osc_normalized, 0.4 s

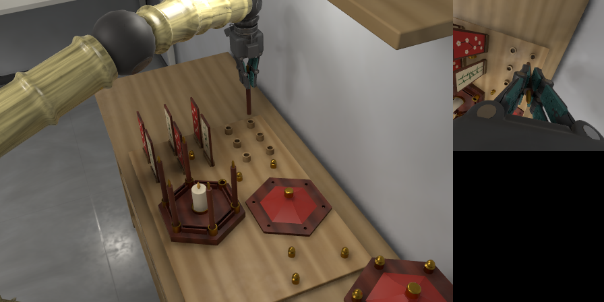R 1002 12 199, 1 -1 -100, 97 -24 1, 7. Base. Camera 274 -974 974, 41 64 -65, 81 -58 -5

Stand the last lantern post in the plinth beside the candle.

[-0.435, -0.333, 0.106, -0.004, 0.005, 0.000, 1.00, 0.000, 0.000, 0.000]
